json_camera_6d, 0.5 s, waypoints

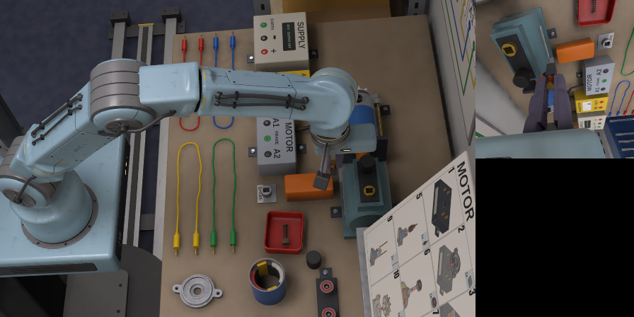R 169 5 1434, 12 53 84, -99 7 9, 8. Camera 1434, -11 -52 -84
{"arm": {"position": [0.169, 0.005, 1.434], "rotation": [0.008, 0.846, -0.532, -0.993, 0.068, 0.094], "gripper": 0.008}}

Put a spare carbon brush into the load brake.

{"arm": {"position": [0.234, 0.032, 1.430], "rotation": [0.007, 0.845, -0.535, -0.993, 0.070, 0.096], "gripper": 0.000}}
